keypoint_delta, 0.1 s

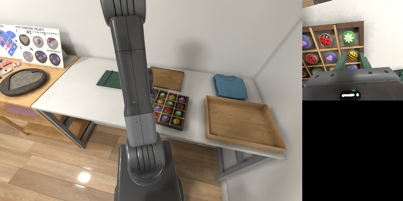R -27 651 512, 0 100 0, -95 0 32, 44. Base. Camera 1512, 0 77 64, 100 0 0

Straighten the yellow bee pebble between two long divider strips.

R500500500501499500501499500 B500500500
